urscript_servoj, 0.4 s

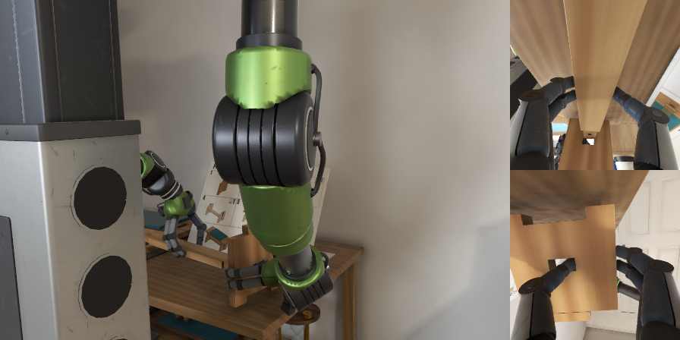R joints -16 -17 65 -39 36 -71, 344 21 824, 18 95 -26, -98 19 0, 50, tips 0 -33 145, 12 34 146, -12 34 146. L joints 21 -7 86 40 -56 138, 436 254 815, -6 -30 -95, 98 -19 0, 43, tips 0 30 144, 12 -31 146, -12 -31 146. Torso joints 765. Base. Camera -393 -480 1169, 84 53 -14, 53 -85 -2
servoj([-0.2766, -0.2927, 1.1363, -0.6832, 0.6291, -1.2354]) # right
rq_move(154) # right
set_thumb([0.000, -0.033, 0.145]) # right
set_index([0.012, 0.034, 0.146]) # right
set_middle([-0.012, 0.034, 0.146]) # right
servoj([0.3623, -0.1284, 1.5058, 0.7030, -0.9770, 2.4167]) # left
rq_move(168) # left
set_thumb([0.000, 0.030, 0.144]) # left
set_index([0.012, -0.031, 0.146]) # left
set_middle([-0.012, -0.031, 0.146]) # left
set_torso([0.765])
set_base([0.000, 0.000, 0.0000])

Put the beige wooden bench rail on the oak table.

servoj([-0.2940, -0.2632, 1.0649, -0.6158, 0.6643, -1.3034]) # right
rq_move(184) # right
set_thumb([0.000, 0.000, 0.133]) # right
set_index([0.012, 0.003, 0.136]) # right
set_middle([-0.012, 0.003, 0.136]) # right
servoj([0.3566, -0.1297, 1.5086, 0.6971, -0.9797, 2.4225]) # left
rq_move(198) # left
set_thumb([0.000, -0.003, 0.132]) # left
set_index([0.012, -0.001, 0.135]) # left
set_middle([-0.012, -0.001, 0.136]) # left
